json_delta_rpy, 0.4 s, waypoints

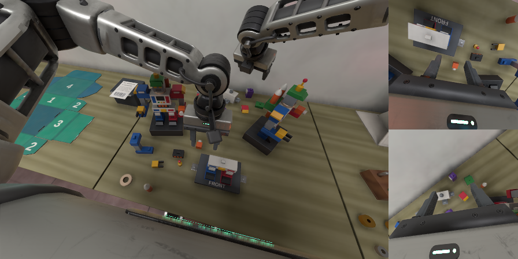R 611 -102 184, 55 -28 -79, -46 -89 0, 79. L 315 27 110, -12 -1 -99, -2 100 0, 55. Base. Head 12 54. Camera 112 15 458, 58 12 -81, 21 -98 0

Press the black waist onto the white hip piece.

{"right": {"position": {"x": 47.0, "y": 49.4, "z": -92.2}, "rotation": {"roll": 0.1, "pitch": -0.2, "yaw": 0.1}}, "left": {"position": {"x": -2.5, "y": 87.1, "z": -55.8}, "rotation": {"roll": 0.4, "pitch": -6.3, "yaw": 4.3}}, "base": {"forward": -0.2, "left": 0.0, "turn_left": 0.0}}
